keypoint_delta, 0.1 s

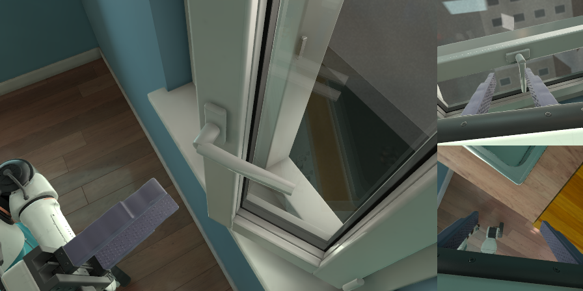R -359 743 -332, 0 100 0, -56 0 -83, 128. L -75 379 155, 76 -15 64, -8 -99 -14, 60. Camera 973, -1 85 53, 100 1 0

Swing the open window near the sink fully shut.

R500500500 L499500501501500500501500500
